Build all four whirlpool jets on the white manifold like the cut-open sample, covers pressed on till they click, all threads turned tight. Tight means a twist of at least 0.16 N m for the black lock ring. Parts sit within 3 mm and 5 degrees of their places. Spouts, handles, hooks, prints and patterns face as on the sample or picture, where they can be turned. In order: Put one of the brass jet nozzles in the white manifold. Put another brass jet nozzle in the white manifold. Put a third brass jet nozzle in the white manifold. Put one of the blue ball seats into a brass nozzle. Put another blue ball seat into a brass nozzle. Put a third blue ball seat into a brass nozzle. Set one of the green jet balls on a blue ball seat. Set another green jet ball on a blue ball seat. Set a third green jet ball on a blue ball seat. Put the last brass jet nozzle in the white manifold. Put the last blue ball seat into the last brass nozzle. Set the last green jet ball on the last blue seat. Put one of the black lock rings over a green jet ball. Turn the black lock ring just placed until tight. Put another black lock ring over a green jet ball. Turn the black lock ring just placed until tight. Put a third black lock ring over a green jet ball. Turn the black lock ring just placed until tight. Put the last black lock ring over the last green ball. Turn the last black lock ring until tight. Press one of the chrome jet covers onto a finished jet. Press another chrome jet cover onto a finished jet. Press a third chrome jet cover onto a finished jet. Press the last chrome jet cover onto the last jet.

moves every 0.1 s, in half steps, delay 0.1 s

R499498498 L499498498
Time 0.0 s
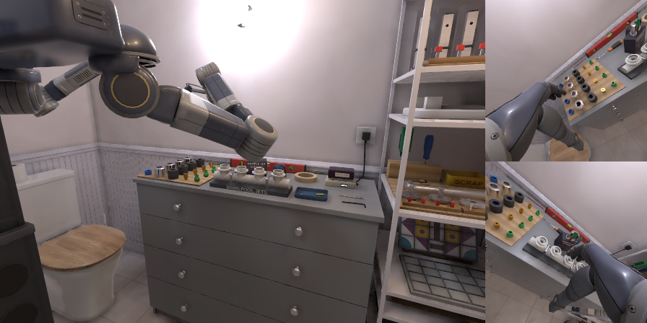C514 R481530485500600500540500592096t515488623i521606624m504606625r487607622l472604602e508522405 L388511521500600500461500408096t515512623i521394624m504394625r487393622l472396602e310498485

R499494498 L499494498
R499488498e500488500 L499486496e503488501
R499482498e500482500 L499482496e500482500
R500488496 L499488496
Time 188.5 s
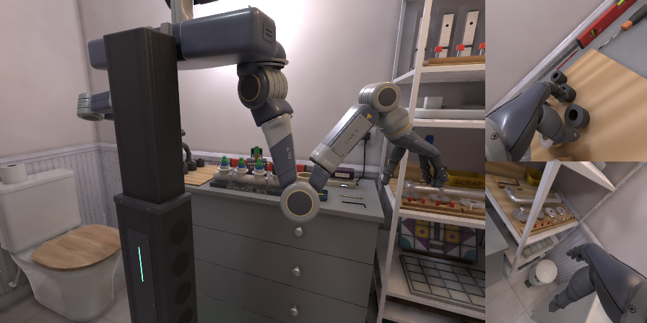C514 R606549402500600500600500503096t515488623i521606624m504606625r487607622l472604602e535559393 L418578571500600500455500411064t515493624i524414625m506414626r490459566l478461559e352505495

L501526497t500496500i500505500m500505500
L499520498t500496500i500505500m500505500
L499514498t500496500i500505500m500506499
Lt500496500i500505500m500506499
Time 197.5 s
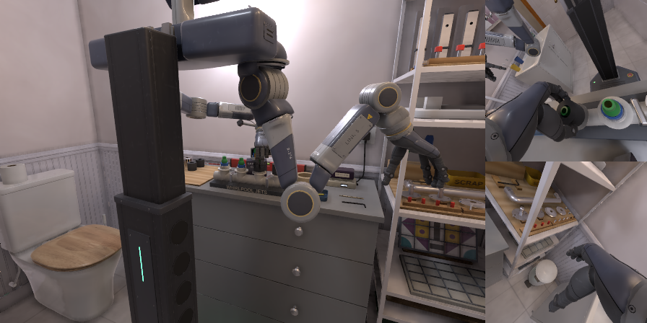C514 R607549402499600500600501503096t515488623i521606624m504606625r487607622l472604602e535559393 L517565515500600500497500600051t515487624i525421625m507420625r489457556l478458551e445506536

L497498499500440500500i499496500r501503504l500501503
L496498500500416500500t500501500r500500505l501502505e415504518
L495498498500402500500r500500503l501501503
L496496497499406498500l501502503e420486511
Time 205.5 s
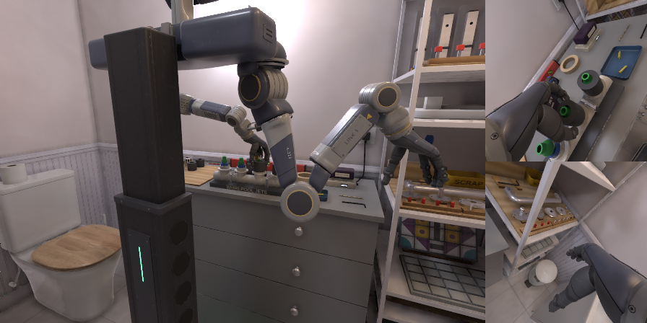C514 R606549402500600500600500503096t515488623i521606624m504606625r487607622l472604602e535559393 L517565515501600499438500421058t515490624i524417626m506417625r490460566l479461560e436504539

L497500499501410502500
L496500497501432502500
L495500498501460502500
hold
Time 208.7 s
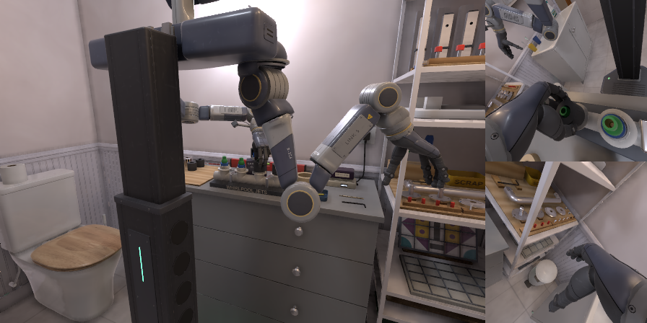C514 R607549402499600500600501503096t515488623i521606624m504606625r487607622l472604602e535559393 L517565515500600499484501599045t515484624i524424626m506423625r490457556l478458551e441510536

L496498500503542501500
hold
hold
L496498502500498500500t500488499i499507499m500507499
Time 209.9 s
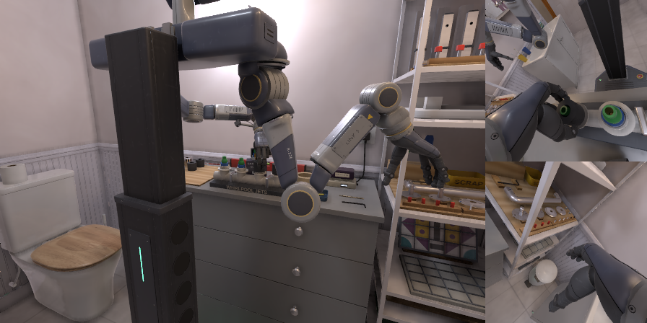C514 R607549402499600500600501503096t515488623i521606624m504606625r487607622l472604602e535559393 L517565515500600500480500598057t514489625i524417626m506418626r490458558l478459552e442510536

L495498498500402500500l501501503e408506513
L496496497500404500500r500500503
L498498496499410498500r500500502l500500502
L499498498499418498500r500500502e454474507
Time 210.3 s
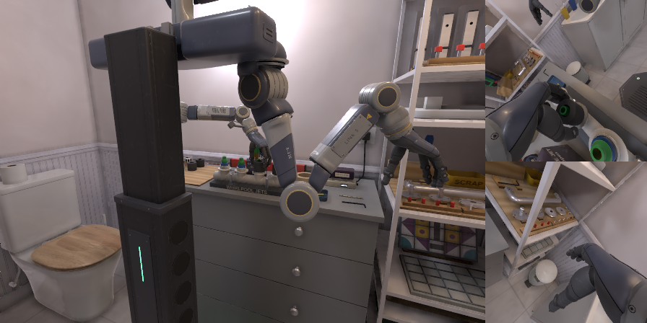C514 R606549402500600500600500503096t515488623i521606624m504606625r487607622l472604602e535558393 L517565515500600500416500554059t515490625i524416626m506417626r490459563l478460557e420510539

L497498499500426500500r500500502e471476506
L499500498500428500500r500500502l500500502
L499498498500428500500
L497498499500428500500l501500501
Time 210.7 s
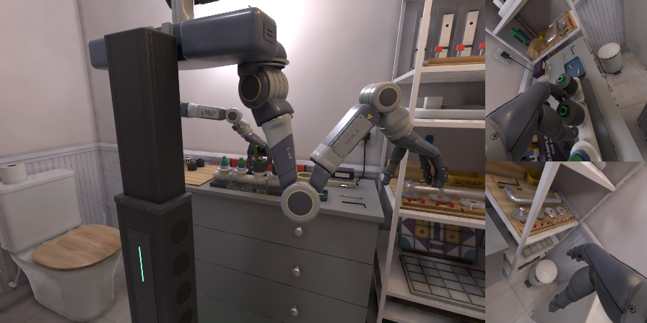C514 R606549402499600500600501503096t515488623i521606624m504606625r487607622l472604602e535559393 L517565515499600500400499509059t515490625i524416626m506417626r490459566l478460559e416506540

L499500498499426498500
L500498500499418498500
L500498500500404500500
L500500500501394502500e593538480
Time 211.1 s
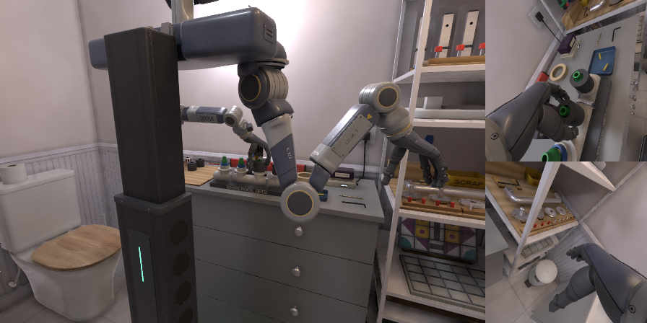C514 R606549402500600500600500503096t515488623i521606624m504606625r487607622l472604602e535559393 L517565515500600499418500442059t515490625i524416626m506417626r490459566l479460559e425515537

L498500501501392502500
L498498501503402501500e596526467
L497500499503422501500
L497500499501450502500
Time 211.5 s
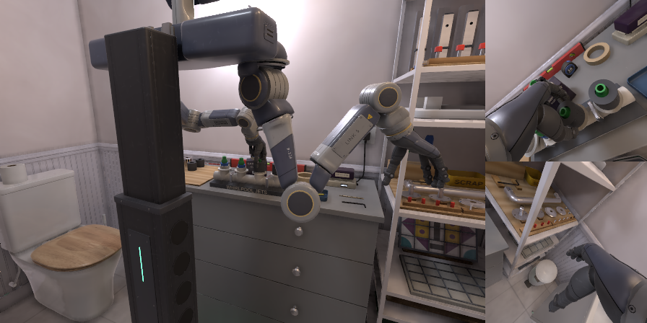C514 R607549402499600500600501503096t515488623i521606624m504606625r487607622l472604602e535559393 L517565515501600500477500403059t515490625i524416626m506417626r490459566l479460559e445521531

L495500498498478501500
hold
hold
hold
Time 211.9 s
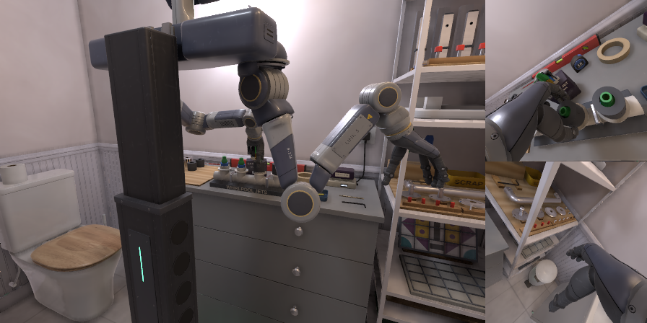C514 R606549402500600500600500503096t515488623i521606624m504606625r487607622l472604602e535559393 L517565515500600500486500401059t515490625i524416626m506417626r490459566l479460559e447522529

L498500501501504502500t500495500i500504500m500505500
L498500501503506501500
L497498499i500504500m500506500
L497498499499502498500t500501500i500505500m500506500
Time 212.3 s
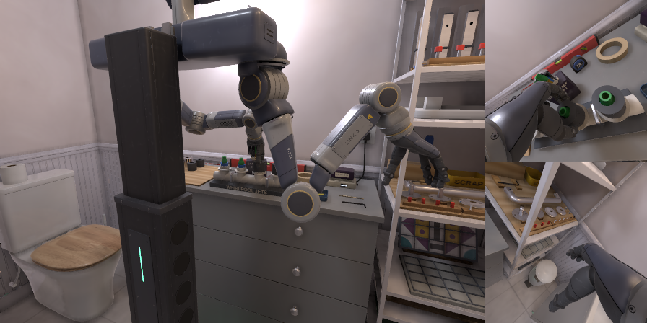C514 R606549402499600500600501503096t515488623i521606624m504606625r487607622l472604602e535559393 L517565515500600501484501401052t515487625i524420626m506421626r490459566l479460559e447522529

L497498499499506498500i500506500m500506500
L497498499500514500500i500506500m500501500
L497498499500536500500e469486518
L498500496500560500500t501494499i499504499m500504498r500500499
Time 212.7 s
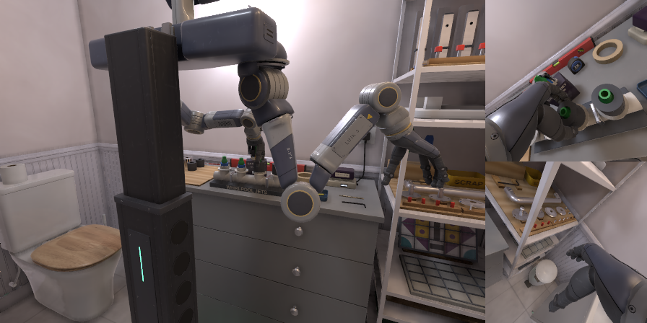C514 R606549402499600500600501503096t515488623i521606624m504606625r487607622l472604602e535559393 L517565515500600500475500403049t515488625i524425626m506424626r490459566l479460559e445522530

L496500497500584500500t501488499i499506499m500507498r500500497l500500498e420472532
L496498497500600500500t501485498i499508498m500508498
L496498497500606500500t500486498r500500497l501500497e404460527
L496500497497606499500r500500497e422438524
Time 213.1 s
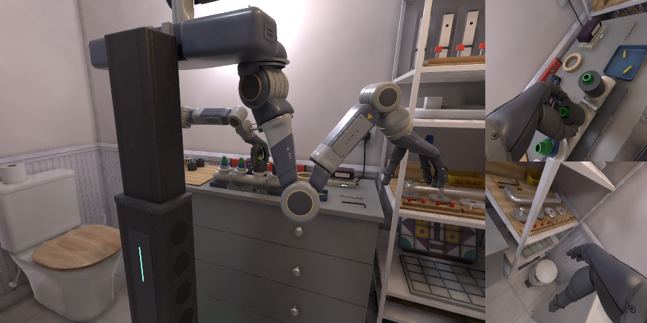C514 R606549402499600500600501503096t515488623i521606624m504606625r487607622l472604602e535559393 L517565515499600501415500448045t516485624i524425625m506425625r490459563l479460557e425513538

L495500498497592499500m500508498l501499498
L495498498499574498500t499488499i499509499r500500497l500500498
L495498498500566500500l500500498
L494498501500566500500
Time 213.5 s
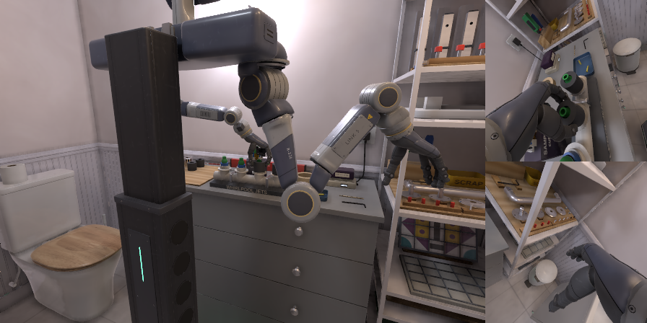C514 R607549402499600500600501503096t515488623i521606624m504606625r487607622l472604602e535559393 L517565515500600501400500507045t515485624i524425626m506425625r490460560l479460554e417503540

L494500501498568501500r500499497l500499498
L496500502498568501500
L496498502500574500500e531558486
L495500503500588500500r500499498l500499498
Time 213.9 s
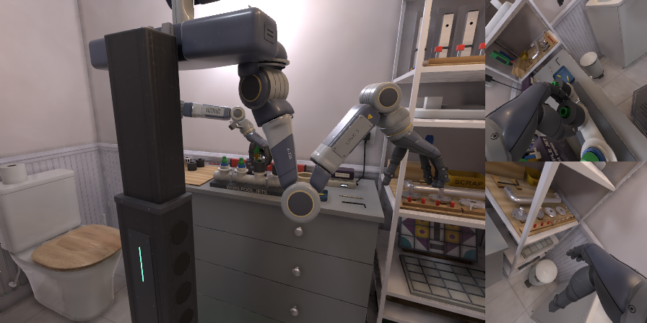C514 R606549402499600500600500503096t515488623i521606624m504606625r487607622l472604602e535559393 L517565515500600501418500557045t516485625i524424626m506425625r490459557l478459552e421510539

L495500503498598501500
L495500503499604503500
L495500503501598502500e600482485
L495500503500580500500
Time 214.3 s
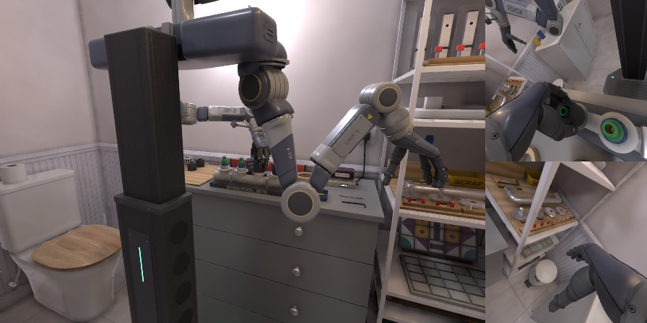C514 R607549402499600500600501503096t515488623i521606624m504606625r487607622l472604602e535559393 L517565515500600500471500596045t516484625i524424626m506425625r490458556l478458551e434512537

L495500503500554500500t498489498i499510498r499499500
L495498503501524502500
hold
hold
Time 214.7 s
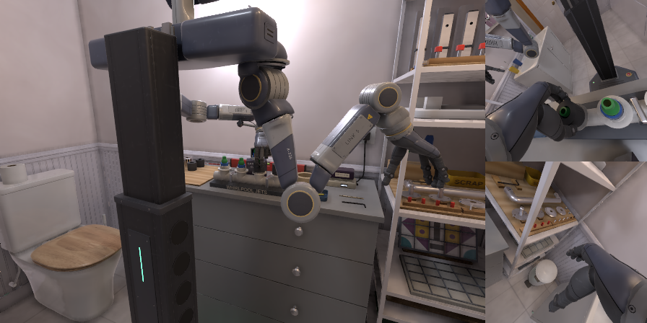C514 R606549402499600500600501503096t515488623i521606624m504606625r487607622l472604602e535559393 L517565515501600500503500600045t514485624i524425626m506425625r490457556l478458551e446510534

L497498504501498502500t500491499i499507499m500507498
L497498504501494502500t500497500i500503500m500503500
Lt500501500i500499500m500499500
Lt500502500i500498500m500498500
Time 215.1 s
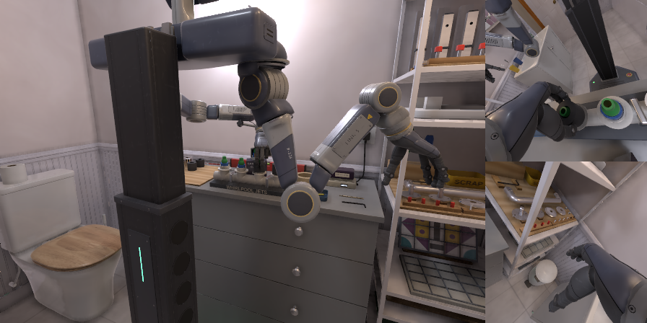C514 R606549402500600500600500503096t515488623i521606624m504606625r487607622l472604602e535559393 L517565515500600500501500600047t514485624i524423626m506423626r489457556l478458551e446510534

L496500502500494500500t500503500i500497500m500498500
L498500501500484500500t500505500i500497500m500497500
L497500499500462500500t501504500i499494500m500495500r500501504l500501501e465504511
L497498499500440500500t501502500i499495499m500495499l501502505
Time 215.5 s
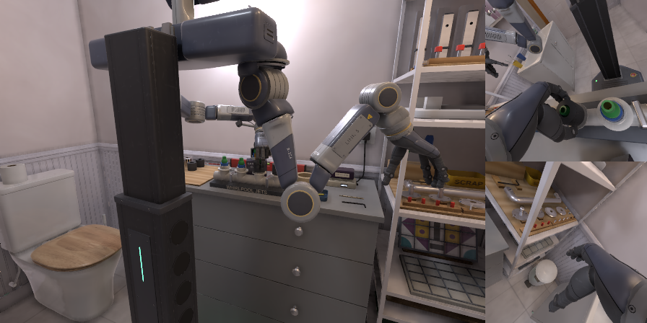C514 R607549402499600500600501503096t515488623i521606624m504606625r487607622l472604602e535559393 L517566515500600500486500599056t514490624i524418626m506419626r490458557l478458551e442511536

L495498498500418500500i499498499m500498499r501503504l500502504
L495498498500402500500r500501505l501502504e407512511
L496498497497402499500i500501500r500501505l501501504
L497498499499410498500r500499503l501500504e436490506
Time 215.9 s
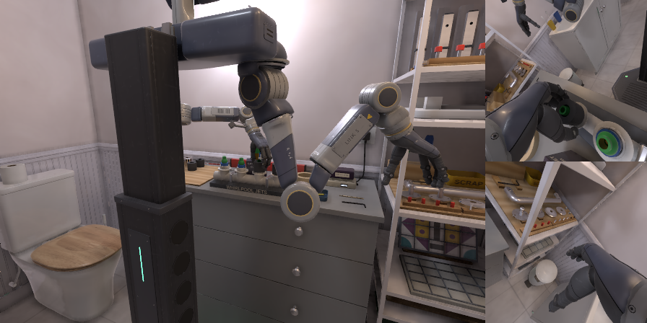C514 R606549402500600500600500503096t515488623i521606624m504606625r487607622l472604602e535558393 L517566515500600500426500568059t515490624i523416625m506416625r490460563l479461557e423513538

L499498498500416500500r500500502e453488504
L499498498500422500500
L498498496499424498500r500500501
L496500497500424500500r500500501
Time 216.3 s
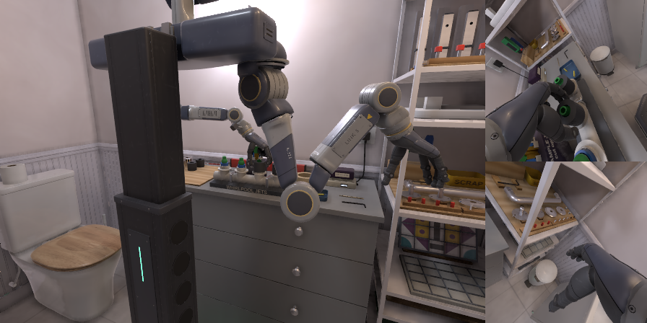C514 R606549402499600500600501503096t515488623i521606624m504606625r487607622l472604602e535559393 L517566515499600501402499520059t515490624i524417625m506417625r490460565l479461559e417511539

L497500499498424501500
L500498500499422498500
L500498500502412499500
L500498500500400500500e577538483
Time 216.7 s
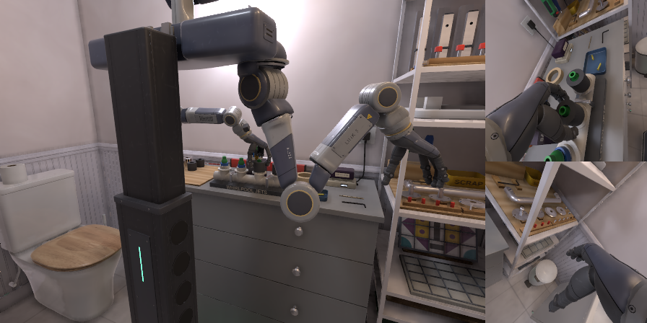C514 R606549402500600500600500503096t515488623i521606624m504606625r487607622l472604602e535558393 L517566515500600500408500462059t515490624i524417625m506417625r490460566l479461559e419514538

L500498500500394500500
L498500501501392502500e604530467
L497500499501408502500
L497500499501430502500
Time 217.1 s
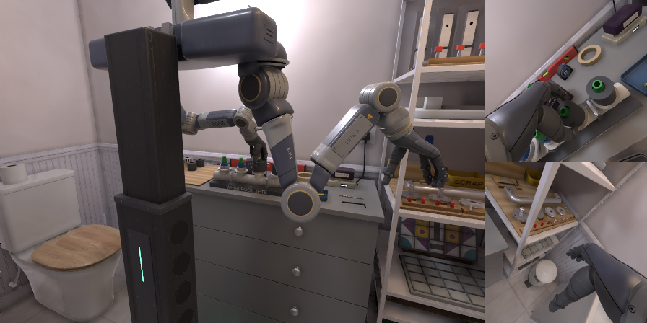C514 R607549402499600500600501503096t515488623i521606624m504606625r487607622l472604602e535558393 L517565515501600500468500405058t515490624i524417625m506417625r490460566l479461559e442524530

L496502500501458502500
L495500498501484502500
hold
hold
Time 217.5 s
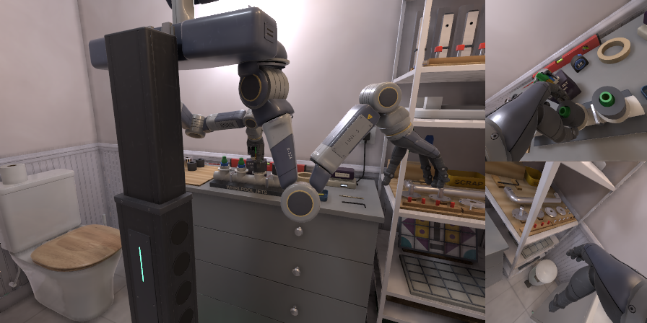C514 R606549402500600500600500503096t515488623i521606624m504606625r487607622l472604602e535559393 L517565515500600500487500401058t515490624i524417625m506417625r490460566l479461559e447526527

L498500501500504500500t500497500i500503500m500502500
L498500501500506500500t500495500i500505500m500505500
L497498499i500505500
L497498499500502500500t500495500i500505500m500505500
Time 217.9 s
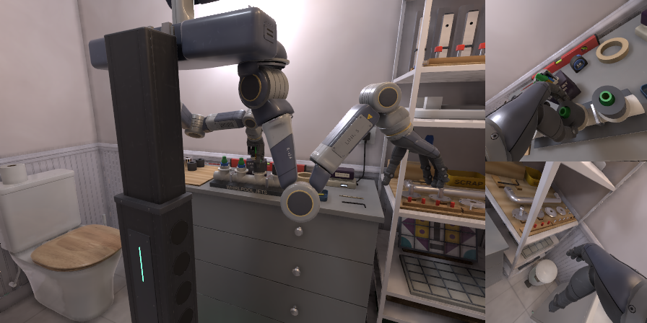C514 R606549402499600500600501503096t515488623i521606624m504606625r487607622l472604602e535558393 L517565515500600500484500401051t515487624i524421625m506421625r490460566l479461559e446525528

L497498499500506500500t500501500i500505500m500504500e495492507
L497500499500516500500i500504500m500504500e488490511
L497500499500538500500i500499500m500504500
L497498499499560498500t500498500i500501500m501500500
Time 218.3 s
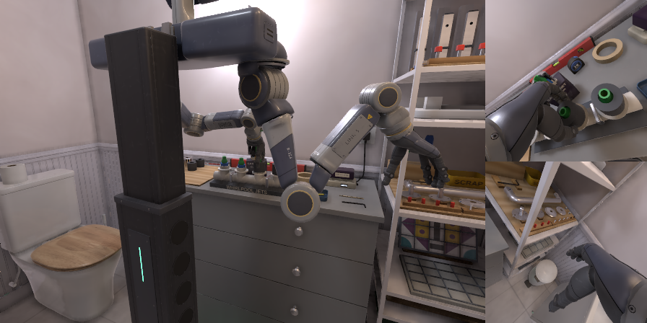C514 R607549402499600500600501503096t515488623i521606624m504606625r487607622l472604602e535559393 L517566515499600500469500405049t515488624i524424625m506425625r490460566l479461559e442524530

L496498497499582498500t501492500i500503500m500502500r500500499e420476532
L496500497500600500500t501487499i500506500m500504499r500500497l500500497
L496500497500606500500t500485498i499507499m500507498e404464527
L496500497499606498500t499487498i499508499r500500497l501500497e422444524
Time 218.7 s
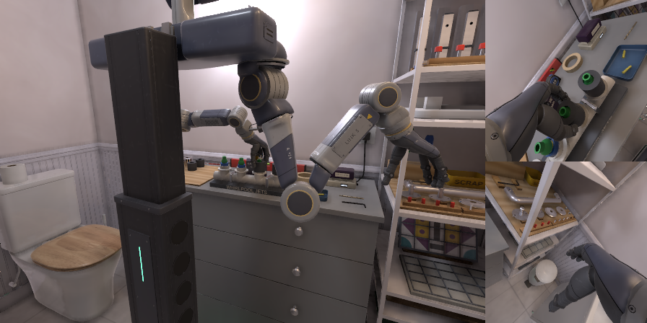C514 R606549402500600500600500503096t515488623i521606624m504606625r487607622l472604602e535559393 L517566515499600500415500448046t516485625i524424626m506424625r490460564l479461557e424517536

L496500497499592498500t499486498i499510499m500510498r500500497l501499498e450434521
L496500500500578500500i499510498l501499498
L496500500498572501500r500500497l500500498
L496500500498570501500l500500498
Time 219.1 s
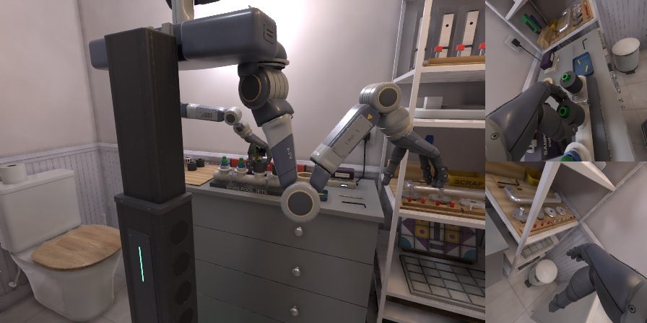C514 R607549402499600500600501503096t515488623i521606624m504606625r487607622l472604602e535559393 L517566515500600501400500503045t515484624i524424626m506424625r490460561l479460555e417507540

L496500502500570500500r500499497l500500498
L496500502500574500500
L496498502498582501500r500499498l500499498e542540490
L496500502498590501500
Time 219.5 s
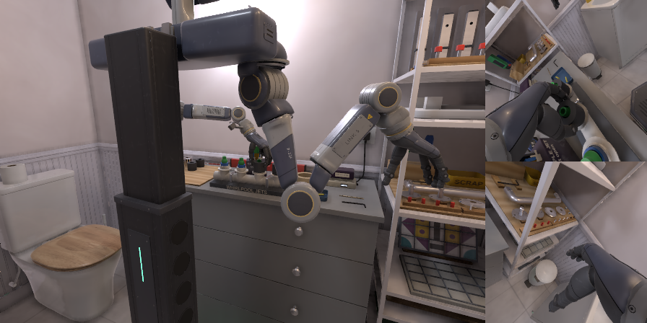C514 R606549402500600500600500503096t515488623i521606624m504606625r487607622l472604602e535559393 L517566515500600501417500555045t516484625i524424625m506424626r490459558l479460552e419508539

L496500502498598501500
L495500503501604502500r499499499l500499499e599486488
L496500502501592502500
L496500502499572503500
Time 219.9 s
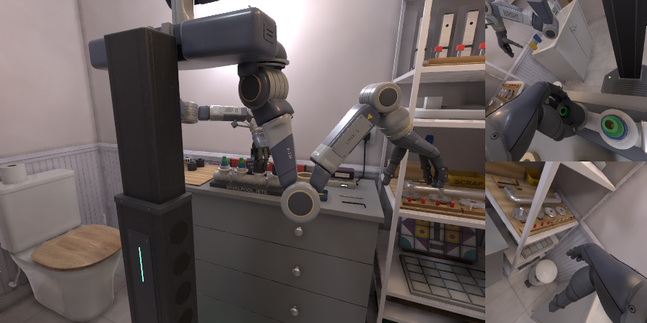C514 R607549402499600500600501503096t515488623i521606624m504606625r487607622l472604602e535559393 L517566515500600500483500599045t516484624i524424625m506424626r490458556l478458551e441510536

L495498503498546501500
hold
hold
L496500502501498502500t499488498i499509499m500509497r500499500
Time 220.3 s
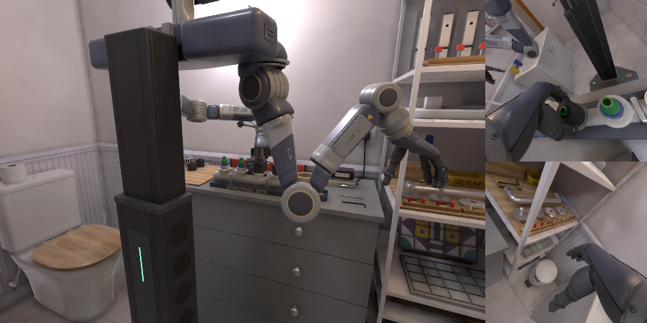C514 R606549402499600500600501503096t515488623i521606624m504606625r487607622l472604602e535559393 L517566515501600499503501600045t515484624i524424625m506424626r490458556l478458551e446510534

L496500502501494502500t500495500i500504500m500504499
Lt500501500i500499500m500499500r500501500
L496500502501498502500t501502500i500498500m500499500r500501500
L496500502501494502500t501503500i500497500m500498500
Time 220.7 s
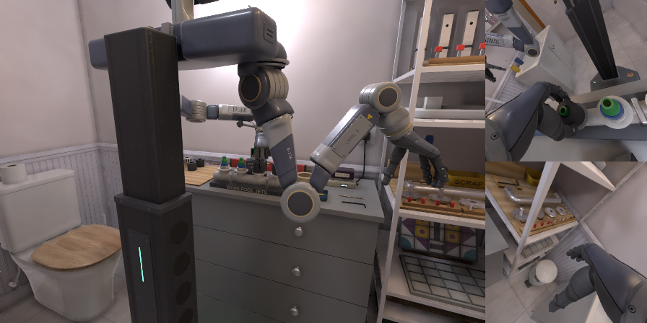C514 R606549402500600500600500503096t515488623i521606624m504606625r487607622l472604602e535559393 L517566515501600499501501600048t515485625i524422626m506422626r490458556l478458551e446510534

L496498500501484502500t500504500i500497500m500497500e488496506
L496498497500462500500t500504500i499496500m500495500r500501502l500500502
L496498497500440500500r500501506l500501503
L496500500500418500500t500501500i500498500m500498500r500501505l501502506e420514514
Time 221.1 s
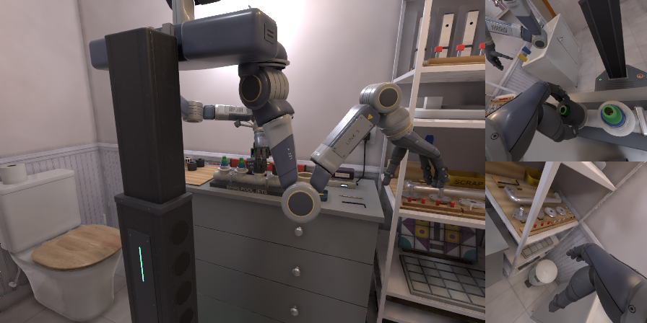C514 R607549402499600500600501503096t515488623i521606624m504606625r487607622l472604602e535559393 L517566515500600500473500596058t515490625i523417626m506416626r490459559l478459552e438511537

L496498500500402500500l500501503
L496498497499402498500r500500502l501502503e417500509
L498498496499410498500r500500502l501501503
L499498498500418500500r500500502l501501503
